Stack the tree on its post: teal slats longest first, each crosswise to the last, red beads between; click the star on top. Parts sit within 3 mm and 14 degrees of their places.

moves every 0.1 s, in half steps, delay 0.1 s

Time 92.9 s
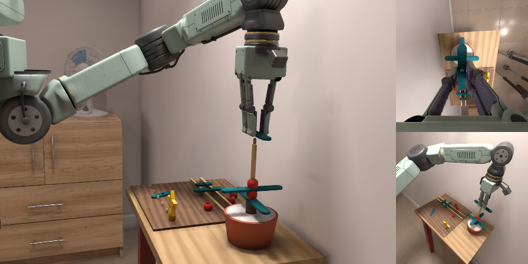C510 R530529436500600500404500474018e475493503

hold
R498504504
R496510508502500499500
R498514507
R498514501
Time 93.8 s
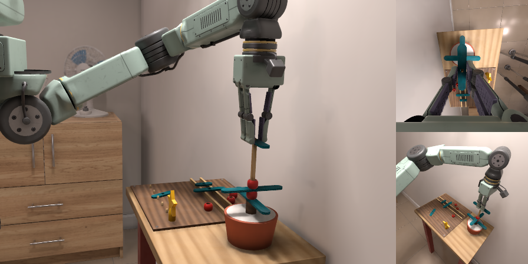C510 R529534437500600501404501474018e475494505

R500520500
R500526500
R500538500
R500548500
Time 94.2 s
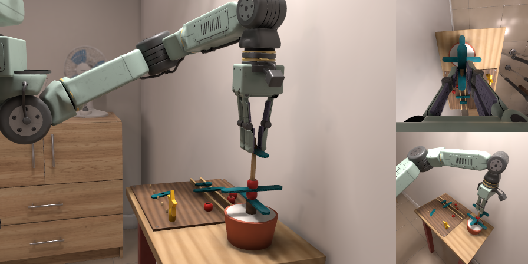C510 R529538437500600500403500474018e475496507

R500550500
R500546500
R500538500
R500528500500500500516
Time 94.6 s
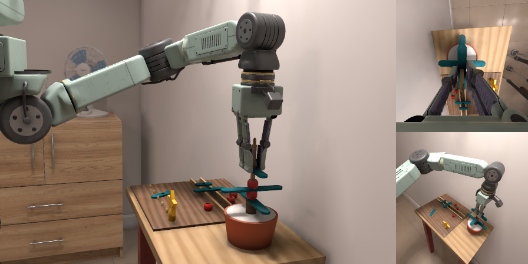C510 R529548437500600501404500474018e477500509

R500514500
hold
hold
hold
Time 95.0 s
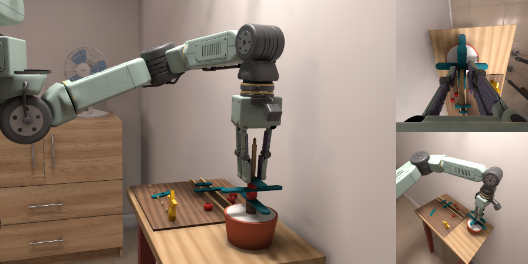C510 R529552437500600501404500474032e477502509

hold
hold
hold
R500478500500502500500
R500454500500506500500
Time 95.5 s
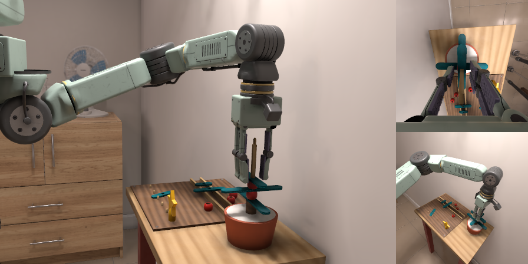C510 R529551437500600501403500474034e477501509

R500430500500518500500
R500418503500530500500
R494416509500534500500
R487422520500534500500
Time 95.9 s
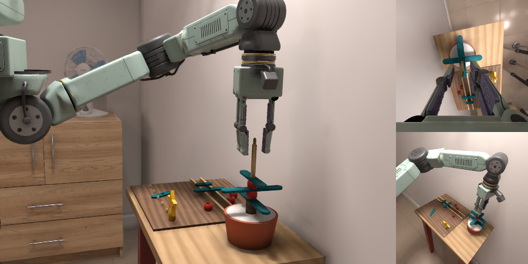C510 R529536437501600500401501489034e476497507

R477442542500534500500
R467468559501532502500
R461496571501534502500
R459520575501536502500
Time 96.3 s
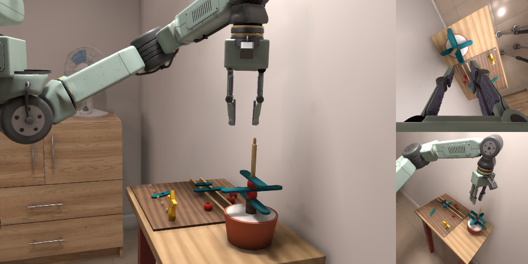C510 R522526449501600500402501518034e469494516

R463546570500536500500
R469564558498536501500
R471578549500538503500
R477584542501538502500e467530549
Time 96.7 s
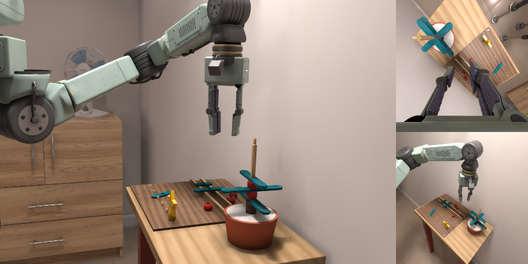C510 R516536461501600499409501541034e464501528

R479586538501538502500e465522543
R479584536501536502500
R481588534500536500500
R484584529500536500500
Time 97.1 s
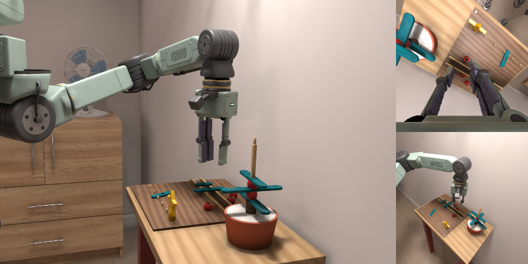C510 R510557470500600500426500567034e456513540

R489574518500530500500
R495564506500524500500
R500548503500514500500
R500532500501506502500
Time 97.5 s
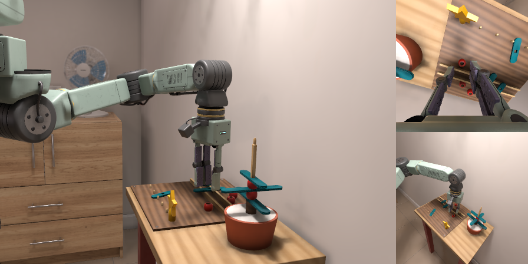C510 R509570472500600500439500579034e454520543

R500514500
R500504500500500500500
hold
hold
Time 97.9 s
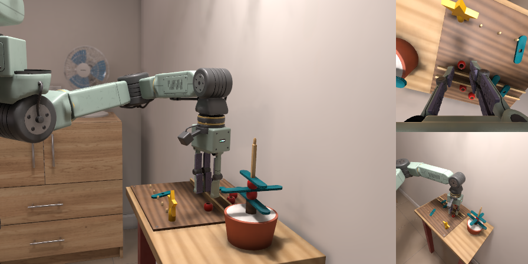C510 R509573473500600500440500580034e454522544

R502510499
R502524499
R499534498
R500534500
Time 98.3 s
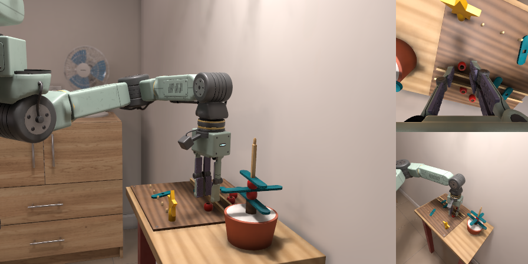C510 R509576472500600500440500580034e455523544

R500528500
R500520500
R500510500
R500504500
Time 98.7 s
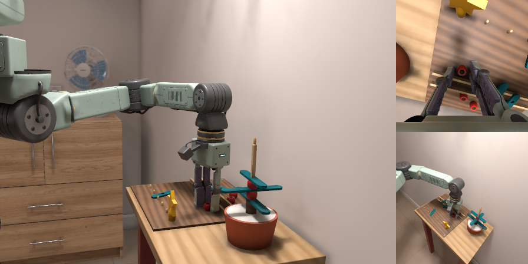C510 R509582472500600500440500580034e455526544

hold
R500500500500500500481
hold
hold
hold
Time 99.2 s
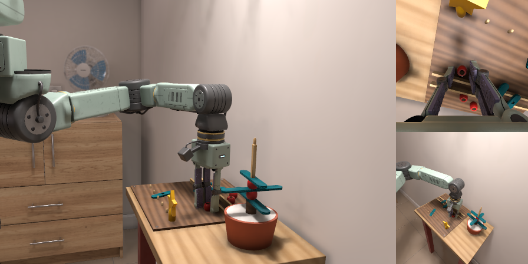C510 R509582472500600500440500580029e455526544

hold
hold
hold
hold
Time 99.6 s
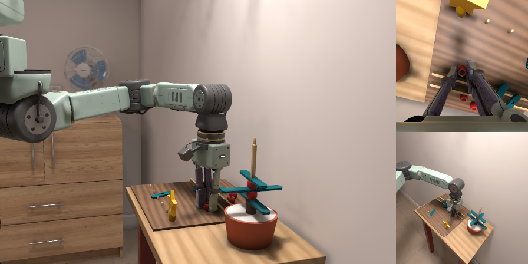C510 R509582472500600500440500580020e455526544

R500500500500500500490
hold
hold
hold
hold
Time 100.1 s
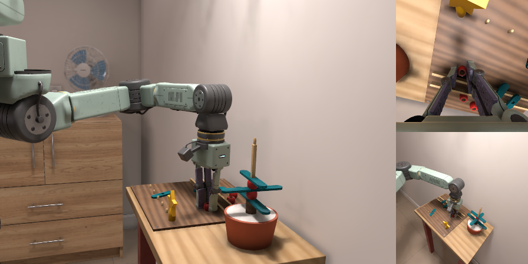C510 R509582472500600500440500580020e455526544

R498480501
R499458498
R507438490500502500500
R514428479500504500500
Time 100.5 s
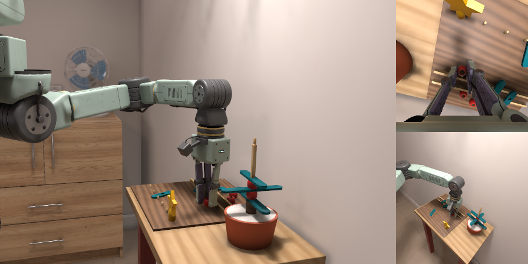C510 R509576472500600500440500580020e455522543

R519418471500504500500
R521414464500506500500
R524412462500506500500e523428458
R526408461500506500500e518422454
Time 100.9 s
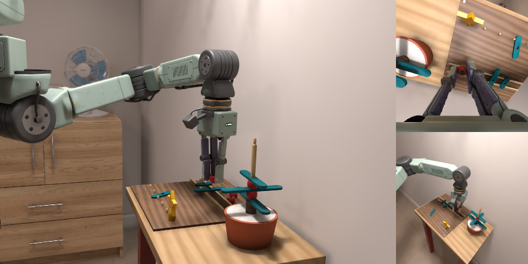C510 R513558466500600500443500582020e461511536

R524408462500504500500
R524412462500504500500
R527414460500506500500
R531420452500506500500
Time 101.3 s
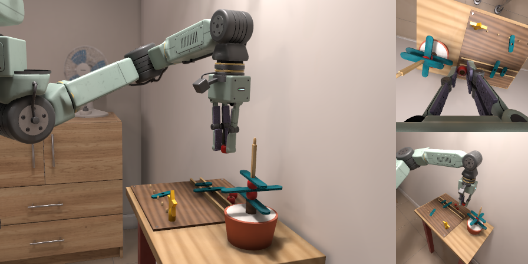C510 R518541458500600500445500584020e464502528

R537438443500504497500
R542460436500504497500
R540484440500504500500
R535500447500504500500
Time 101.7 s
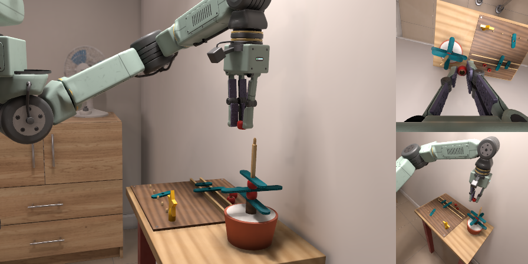C510 R527527445500600500449500586020e473495509

R524510462
R514512479
R507508492
hold
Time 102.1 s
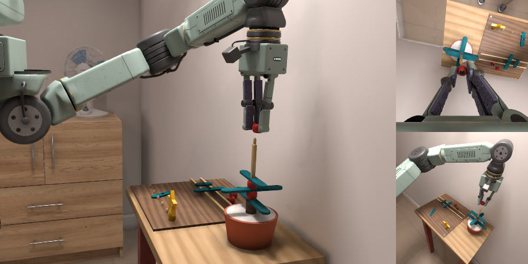C510 R531528438500600501450499587020e476495504

hold
R492504496500502500500
R485508494
R488512494
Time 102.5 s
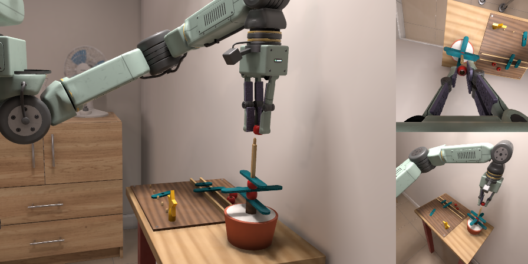C510 R531529438500600500451500587020e476496504

R496514498
R500516500
R500516500
R500514500
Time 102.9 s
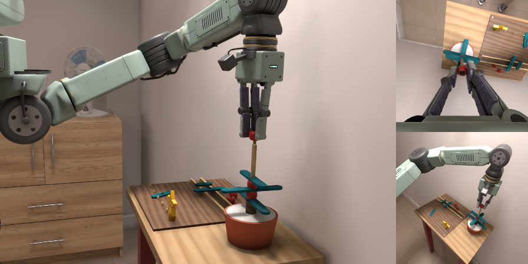C510 R529532437500600500451500587020e477497505

R500514500
R500518500
R500522500
R500532500
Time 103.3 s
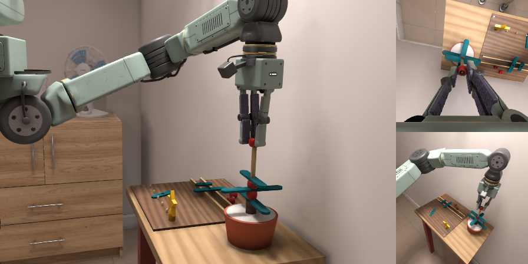C510 R529535437500600500451500587020e477498506

R500544500
R500550500
R500548500
R500540500
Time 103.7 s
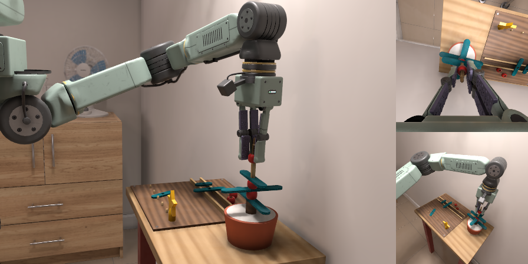C510 R529544437500600500451500587020e478502508

R500528500500500500514
R500512500
R500504500
hold
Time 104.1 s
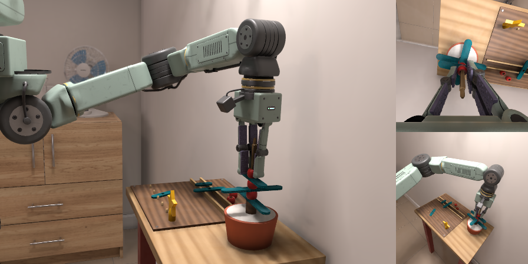C510 R529550437500600500451500587024e478505509

hold
hold
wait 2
R500480500
R500456500
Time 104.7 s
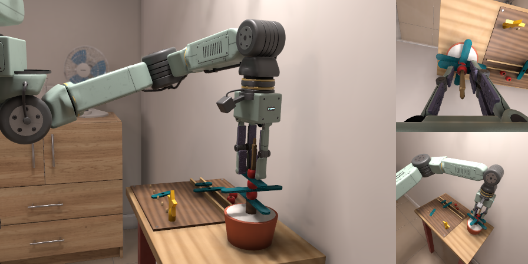C510 R529550437500600500451500587034e478505509

R500430500500502500500
R498416501500504500500
R498418507500506500500
R493436518
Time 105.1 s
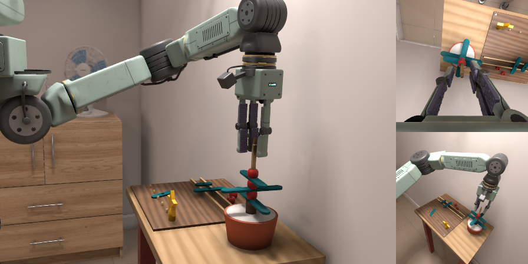C510 R529537437500600500452500588034e477499507

R489468538500504500500
R484498559500504500500
R481530572500504500500
R479548578500506500491
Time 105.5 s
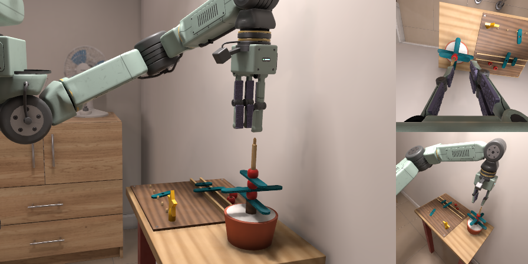C510 R527529445500600500455500589034e473496511

R475556581500506500500
R476558582501506502500e456532575
R476558582501506502500e454532569
R476560582501506502500e452536566
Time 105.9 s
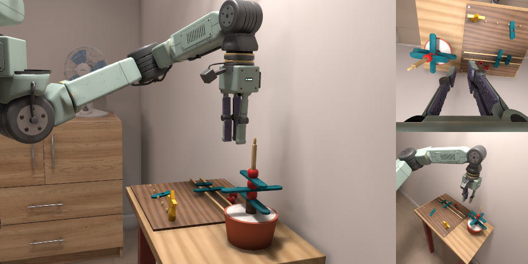C510 R522540462501600500459500591025e465503528

R476560582500506500500
R475558581498506501500e440522557
R475558581500506500500e434508552
R475556581501504502500e437514547
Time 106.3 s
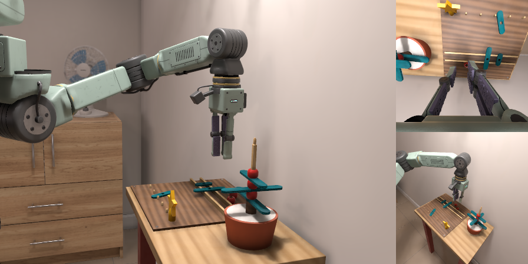C510 R517553479501600500463501593025e453510542

R479554576501504502500e445526541
R480550567500506500500
R485544551
R491538534500502500500
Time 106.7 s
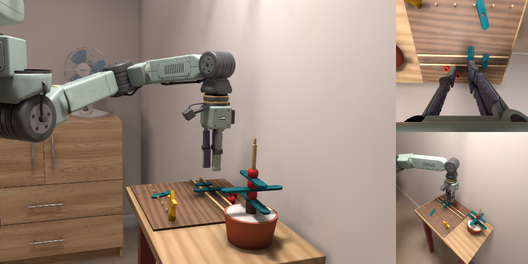C510 R512565496500600500467500594025e441515551

R495532516
R498524507
R500512500
R500504500
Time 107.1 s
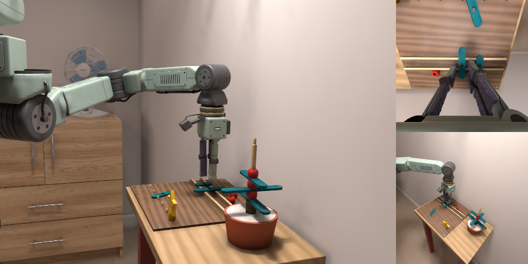C510 R510572500500600500468501595025e437519553

hold
R500500500
R500502500
R500510500
R500520500
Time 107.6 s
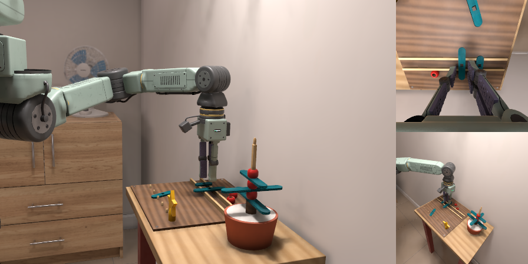C510 R510572500500600500468500595025e437519553

R500526500
R500528500
R500524500
R500516500
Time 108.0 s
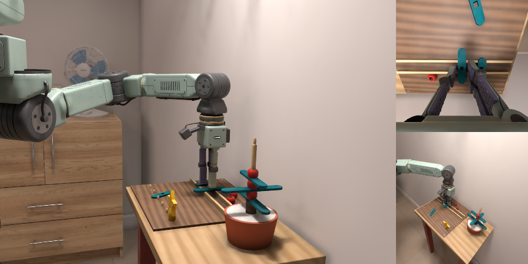C510 R510578500500600500468500595025e437522553

R500508500
hold
hold
R500500500501500502488
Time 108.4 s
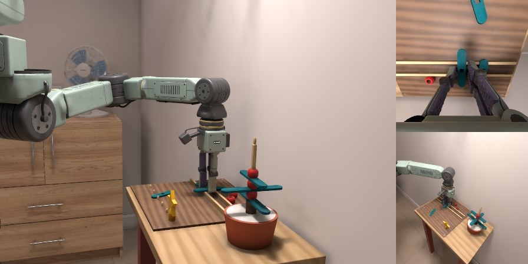C510 R510580500500600500468500595025e437523554

hold
R500500500500500500500
R500500500
hold
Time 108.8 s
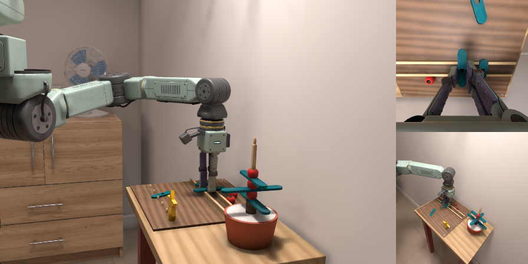C510 R510580500500600500468500595018e438523553

hold
hold
R500500500500500500492
hold
hold
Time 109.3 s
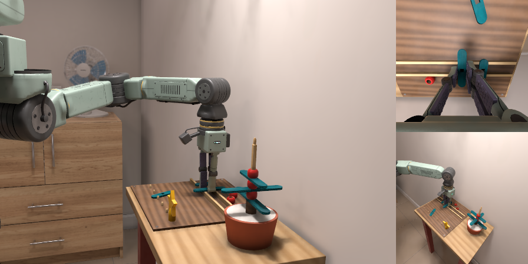C510 R510580500500600500468500595018e437523553

hold
hold
R500480500
R501460494
R504450479500502500500
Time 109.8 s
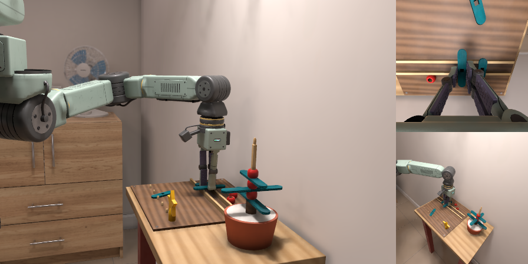C510 R510577500500600500468500595018e437522553

R511446462
R518438444500502500500
R519430431500502500500
R519428426500502500500
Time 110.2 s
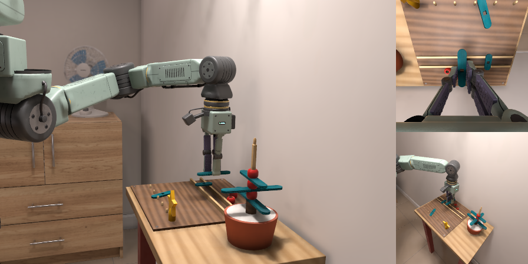C510 R513564491500600500469500595018e443516550

R519430426500502500500
R521428427500502500500
R521428427500502500500
R521430427500504500500
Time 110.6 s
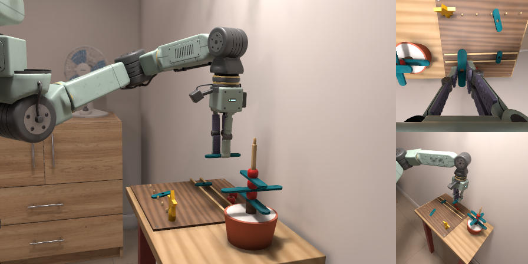C510 R517549475500600500470500595018e454506539

R519430426
R520430423499502498500
R522436419499502498500
R524450415
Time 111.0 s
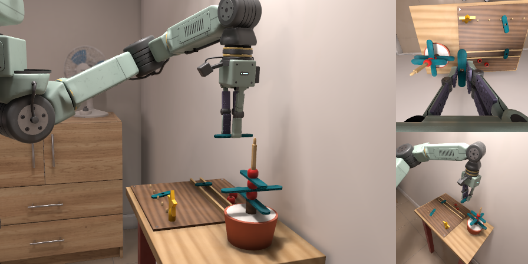C510 R522534459500600500472500596018e464498526

R524468415500502500500
R521486422
R519500436499502498500
R513510458
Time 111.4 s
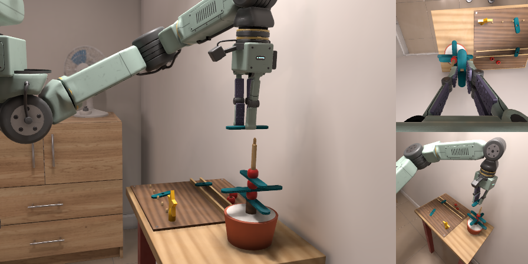C510 R527528441500600500473500596018e472493510

R506512475
R502508489
hold
hold
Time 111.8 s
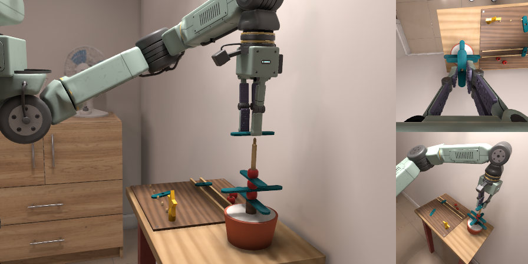C510 R528530436500600500474500597018e475494505

R501500502
hold
R506504501
R508510501
R507514502
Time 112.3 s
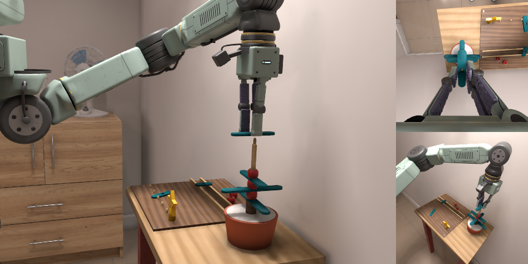C510 R529530437500600500474500597018e475495505

R502514503
R501516502
R500516500
R499516498
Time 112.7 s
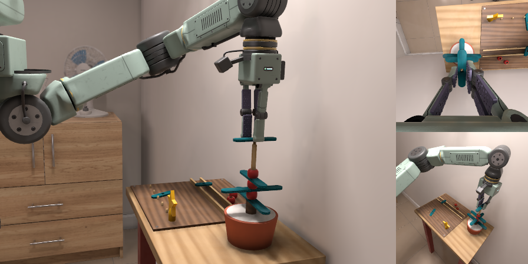C510 R530533437500600500474500597018e476496506

R500516500
R500522500
R500528500
R500538500
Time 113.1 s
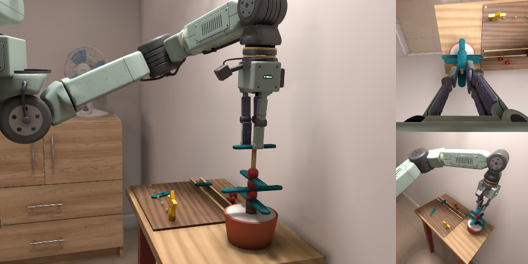C510 R529537437500600500474500597018e476498507

R500542500
R500538500501500502500
R500526500501500502516
R500512500
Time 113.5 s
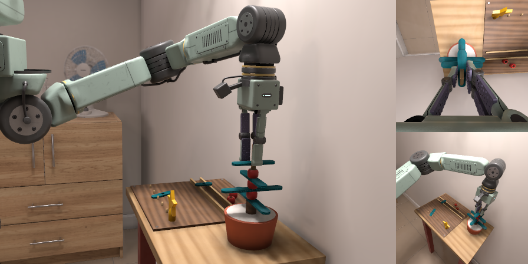C510 R529546437500600500474500597018e477502508

R500504500
hold
hold
hold
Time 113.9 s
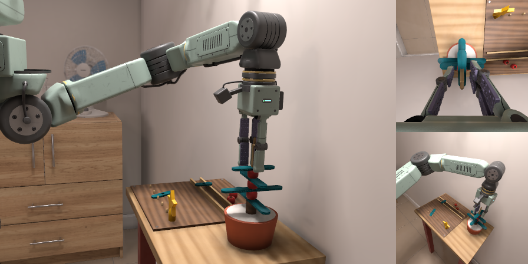C510 R529547437500600500474500597034e477502509

R500478500
R500454500
R500428500500496497500e488460487
R500416503502494496500
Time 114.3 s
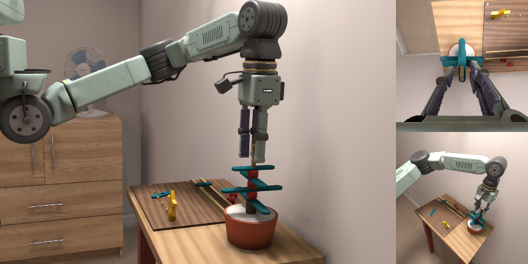C510 R529538437500600500473500596034e476498507

R498426511500494497500
R499444526502494499500
R498478554502494499500
R495506576500494497500
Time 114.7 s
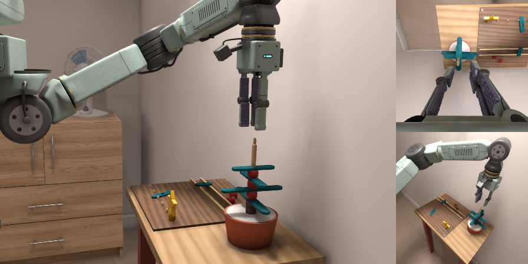C510 R529526441502600501469499595034e474492506

R493536588500492497500
R493556588502492496500
R494568582502492496500
R493572578502490499500
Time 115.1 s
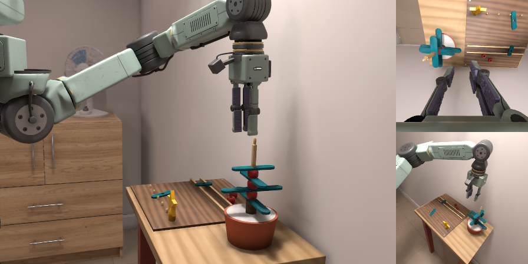C510 R528537461505600502463500593034e465497524

R493574575502490499500
R495574576502492496500
R493574578502492496500
R493572575500492497500
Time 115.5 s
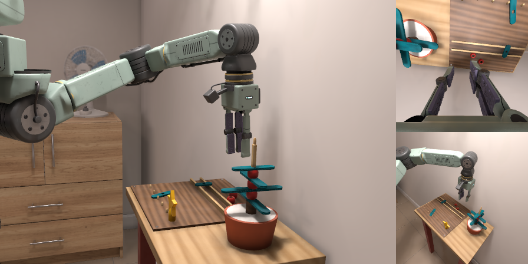C510 R526552478507600504457500590034e457505537

R493572575500492497500
R494566569502492499500
R495558554502494499500
R497550537502496499500
